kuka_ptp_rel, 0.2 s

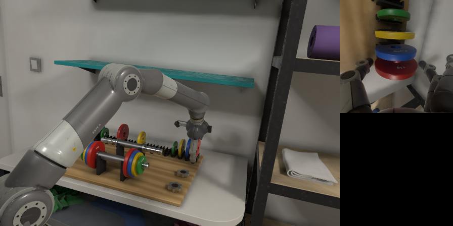R joints 19 40 -2 69 4 53 -48, 813 -218 81, 47 3 -88, 88 6 47, 125, tips 0 -75 176, 30 124 157, 0 73 179, -30 125 157. Torso joints 602. Base. Camera -299 -486 522, 91 34 -24, 37 -92 9

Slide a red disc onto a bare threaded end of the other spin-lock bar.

PTP_REL {A1 -0.05, A2 0.36, A3 0.04, A4 -0.30, A5 0.01, A6 -0.12, A7 0.12}
GRIP(102.9)
SET_thumb({thumb_x 0.0, thumb_y 8.0, thumb_z 0.0})
SET_middle({middle_x 0.0, middle_y -8.0, middle_z 0.0})
